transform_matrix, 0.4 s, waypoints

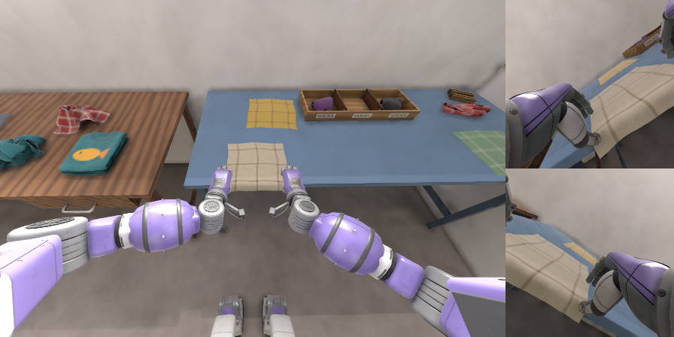R 471 -125 37, 48 -1 -88, 88 -2 48, 39, tips 15 20 124, 21 74 126, 4 74 125, -13 74 121. L 468 95 38, 47 0 -88, -88 2 -47, 40, tips 15 -20 124, 21 -74 125, 4 -74 125, -13 -75 122. Base. Head 0 54. Camera 122 0 600, 59 0 -81, 0 -100 0
right matrix: 0.022 0.877 0.480 0.471 1.000 -0.021 -0.008 -0.125 0.003 0.480 -0.877 0.037; gripper: 0.039; thumb: 0.015 0.020 0.124; index: 0.021 0.074 0.126; middle: 0.004 0.074 0.125; ring: -0.013 0.074 0.121
left matrix: -0.020 -0.880 0.475 0.468 -1.000 0.023 0.001 0.095 -0.012 -0.474 -0.880 0.038; gripper: 0.040; thumb: 0.015 -0.020 0.124; index: 0.021 -0.074 0.125; middle: 0.004 -0.074 0.125; ring: -0.013 -0.075 0.122
base: 0.000 0.000 0.000
head: -0.001 0.943

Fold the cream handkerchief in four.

right matrix: 0.007 0.768 0.640 0.459 1.000 -0.003 -0.007 -0.129 -0.003 0.640 -0.768 0.031; gripper: 0.051; thumb: 0.015 0.012 0.124; index: 0.021 0.081 0.126; middle: 0.004 0.081 0.125; ring: -0.013 0.082 0.122
left matrix: -0.003 -0.772 0.635 0.456 -1.000 0.005 0.002 0.100 -0.005 -0.635 -0.772 0.032; gripper: 0.052; thumb: 0.015 -0.012 0.124; index: 0.021 -0.081 0.125; middle: 0.004 -0.082 0.125; ring: -0.013 -0.082 0.121
head: -0.002 0.942
